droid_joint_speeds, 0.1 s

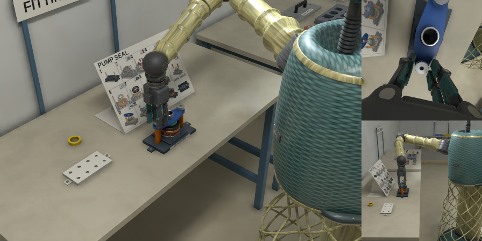R joints 122 75 45 131 87 74 13, 523 -370 122, 0 0 -100, -65 76 0, 38. Torso joints 728. Base. Camera 590 1017 1112, -9 -81 -58, -99 11 0

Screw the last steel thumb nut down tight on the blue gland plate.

[0.06, -0.01, -0.07, -0.02, 0.03, -0.01, -1.91, 0.66, 0.000, 0.000, 0.000, 0.00]
